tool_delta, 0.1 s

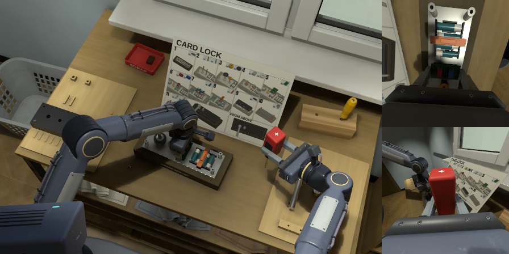R 240 1131 577, -63 31 71, 74 -1 67, 42. L -13 1341 674, 0 100 0, -43 0 -90, 69. Base. Camera 1413, 1 87 49, 100 -1 0

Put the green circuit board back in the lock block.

R500500500500500500490 L499500504500500500490
